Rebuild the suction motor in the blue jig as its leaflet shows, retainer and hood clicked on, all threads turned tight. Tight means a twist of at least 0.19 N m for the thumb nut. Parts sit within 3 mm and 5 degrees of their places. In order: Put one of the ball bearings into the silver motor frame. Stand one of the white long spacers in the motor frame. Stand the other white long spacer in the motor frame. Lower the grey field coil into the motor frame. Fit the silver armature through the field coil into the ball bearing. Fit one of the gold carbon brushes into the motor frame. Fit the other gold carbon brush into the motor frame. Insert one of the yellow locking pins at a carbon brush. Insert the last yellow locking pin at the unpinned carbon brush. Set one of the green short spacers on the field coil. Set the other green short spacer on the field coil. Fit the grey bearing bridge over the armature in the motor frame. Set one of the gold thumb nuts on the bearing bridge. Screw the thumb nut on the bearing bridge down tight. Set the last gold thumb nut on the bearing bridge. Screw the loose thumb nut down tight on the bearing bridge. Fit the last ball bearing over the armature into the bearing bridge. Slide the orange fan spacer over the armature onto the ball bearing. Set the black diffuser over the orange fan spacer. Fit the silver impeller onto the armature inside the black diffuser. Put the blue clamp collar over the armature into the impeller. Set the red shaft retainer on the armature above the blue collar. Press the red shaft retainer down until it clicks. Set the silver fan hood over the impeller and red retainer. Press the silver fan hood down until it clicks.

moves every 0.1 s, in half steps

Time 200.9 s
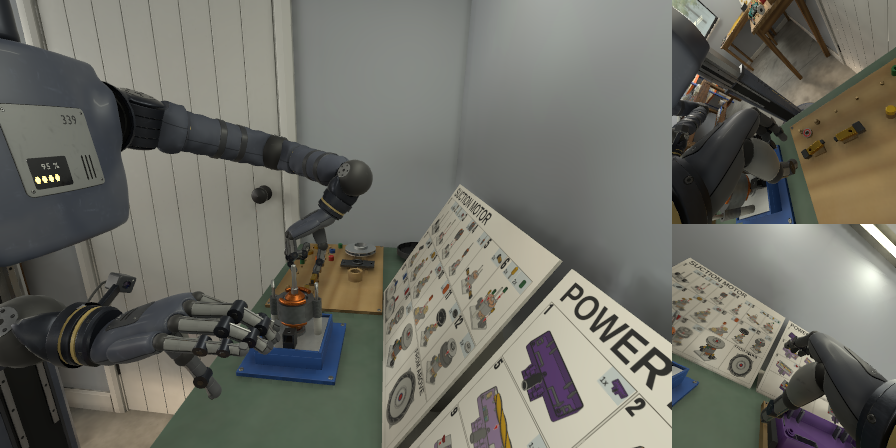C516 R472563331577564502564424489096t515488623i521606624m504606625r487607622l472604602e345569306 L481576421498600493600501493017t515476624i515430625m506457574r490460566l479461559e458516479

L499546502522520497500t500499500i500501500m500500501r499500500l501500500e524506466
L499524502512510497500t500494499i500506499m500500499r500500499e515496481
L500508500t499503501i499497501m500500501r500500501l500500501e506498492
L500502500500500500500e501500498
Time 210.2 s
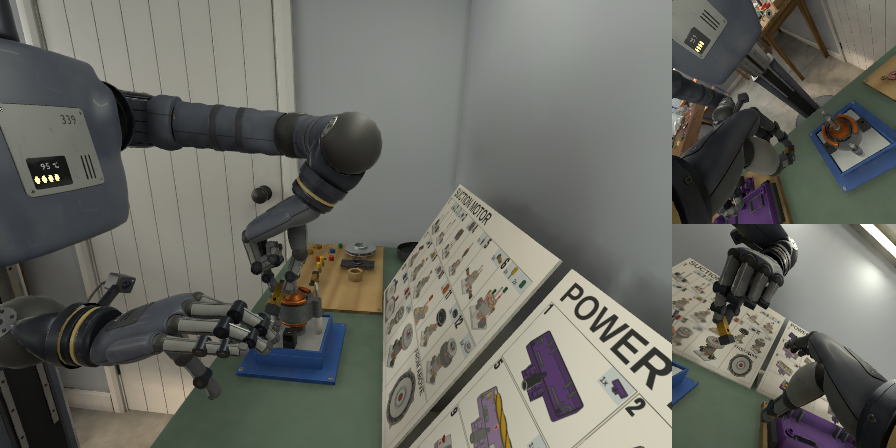C516 R472563331577564502564424489096t515488623i521606624m504606625r487607622l472604602e345569306 L478552362498600491598500480000t517465624i519444625m506455563r490457556l478458551e479505429

L503420564481496498500e494464595
L503448587480496497500e484484610
L503480602480496497500t501479491e471502625
L504506608478494495500e457516629
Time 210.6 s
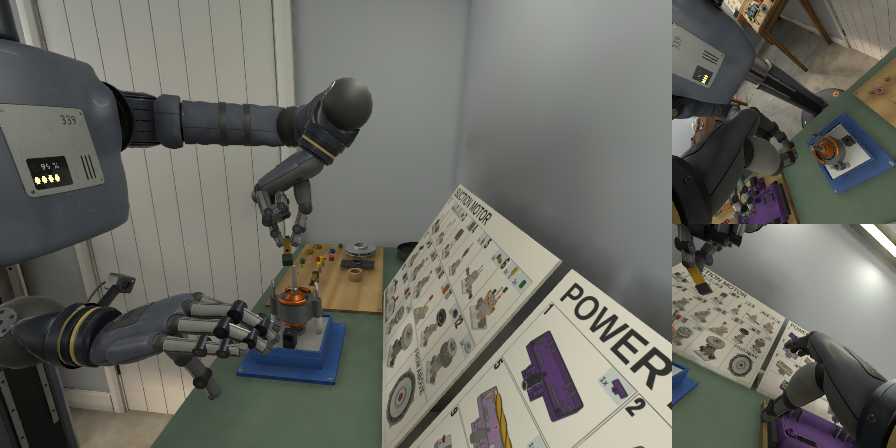C516 R472563331577564502564424489096t515488623i521606624m504606625r487607622l472604602e345569305 L479543380502597476599494484000t521464624i518443625m506455563r490457556l478458551e476500452

L504520608477494497500e445522625
L503526606477496497500t499480493e433522620
L503528606478496495500e425518611
L504530605478494493500e418516601
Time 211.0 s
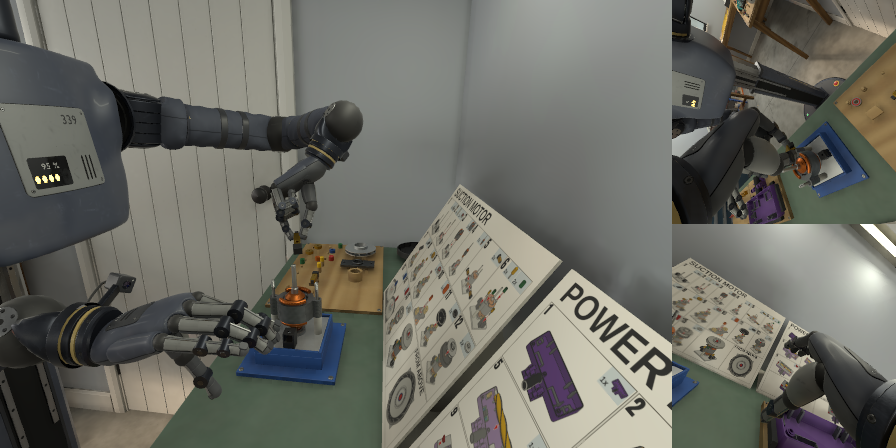C516 R472563331577564502564424489096t515488623i521606624m504606625r487607622l472604602e345569305 L480548402507591459599488490000t520464624i518443625m506455563r490457556l478458551e462505478

L502536604477494494500e414512590
L501550595478496495500
L503566584481496495500
L504582567482496494500
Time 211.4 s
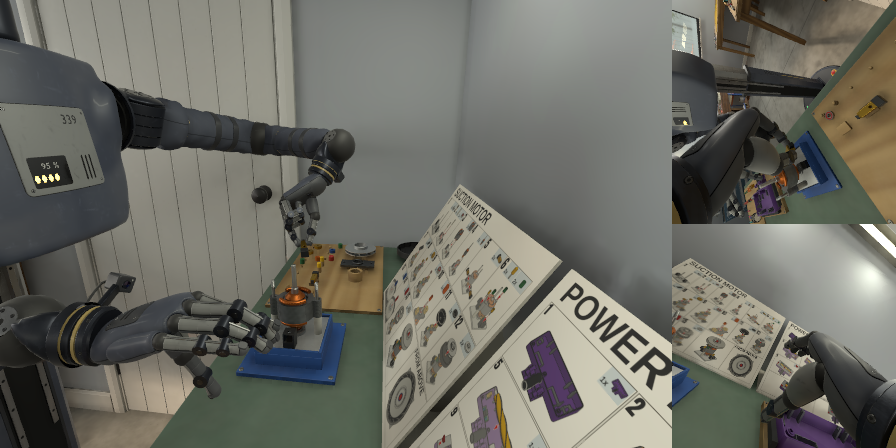C516 R472563331577564502564424489096t515488623i521606624m504606625r487607622l472604602e345568305 L481560421512583446598483496000t520464624i518443625m506455563r490457556l478458551e445508494

L503592551482496494500t499480492
L501598534484496495500
L498594522488496496500
L499576512492498497500e496516499
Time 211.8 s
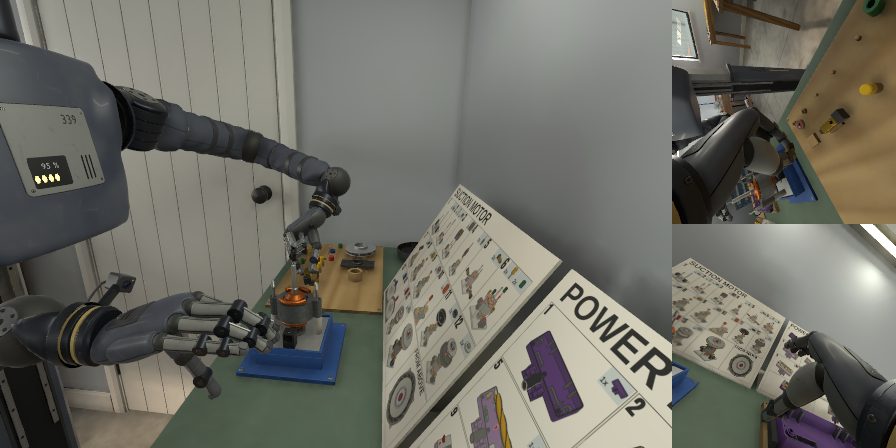C516 R472563331577564502564424489096t515488623i521606624m504606625r487607622l472604602e345568306 L481580428517576437598479501000t518464624i518443625m506455563r490457556l478458551e437513498

L499552504494498498500
L500526500
hold
hold
hold
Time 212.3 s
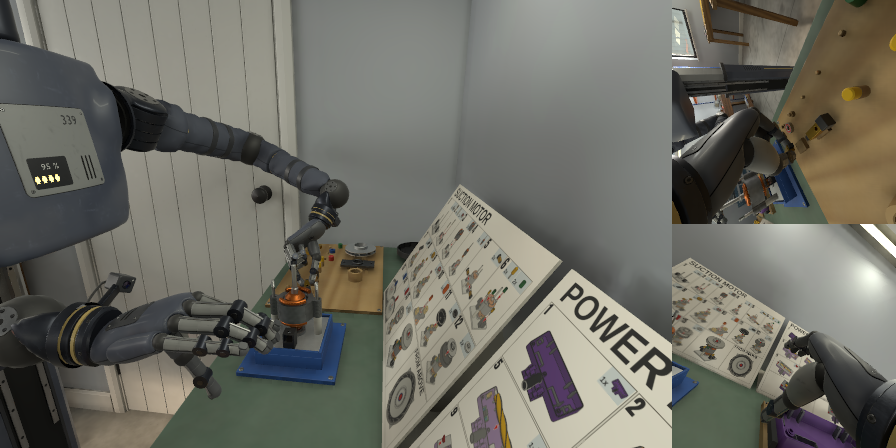C516 R472563331577564502564424489096t515488623i521606624m504606625r487607622l472604602e345569305 L481585428517575436598479502000t518464624i518443625m506455563r490457556l478458551e437514498

hold
L501504498
L501510498
L501514498
L498512499
